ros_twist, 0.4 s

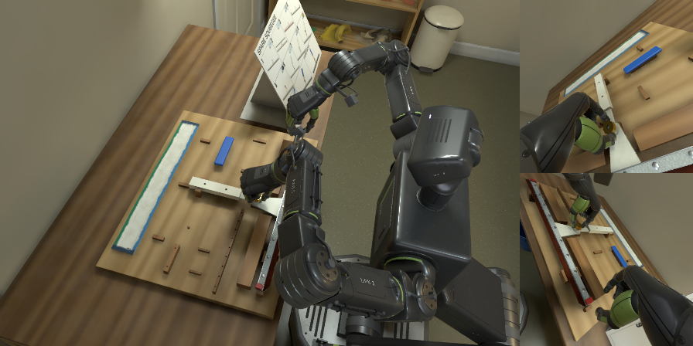R 366 -206 85, 0 1 -100, 84 55 0, 18, tips 15 24 124, 16 70 125, 6 43 74, -10 40 66, -21 39 60. L 428 34 61, -1 0 -100, -99 -10 1, 10, tips 15 -28 124, 15 -63 125, 6 -44 65, -10 -41 57, -21 -40 52. Base. Camera 289 621 945, 13 -59 -79, -96 -27 4

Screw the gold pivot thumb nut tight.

right_twist: {linear: {x: 0.000, y: 0.000, z: 0.000}, angular: {x: 0.00, y: 0.00, z: 0.00}}
right_gripper: {position: 0.017}
right_thumb: {thumb_x: 0.000, thumb_y: 0.000, thumb_z: 0.000}
right_index: {index_x: 0.000, index_y: 0.000, index_z: 0.000}
right_middle: {middle_x: 0.000, middle_y: 0.000, middle_z: 0.000}
right_ring: {ring_x: 0.000, ring_y: 0.000, ring_z: 0.000}
right_little: {little_x: 0.000, little_y: 0.000, little_z: 0.000}
left_twist: {linear: {x: 0.000, y: -0.003, z: -0.001}, angular: {x: -0.01, y: 0.00, z: -1.87}}
left_gripper: {position: 0.000}
left_thumb: {thumb_x: 0.000, thumb_y: 0.000, thumb_z: 0.000}
left_index: {index_x: 0.000, index_y: 0.000, index_z: 0.000}
left_middle: {middle_x: 0.000, middle_y: -0.003, middle_z: -0.004}
left_ring: {ring_x: 0.000, ring_y: -0.002, ring_z: -0.002}
left_little: {little_x: 0.000, little_y: 0.000, little_z: 0.000}
cmd_vel: {linear: {x: 0.000, y: 0.000}, angular: {z: 0.000}}
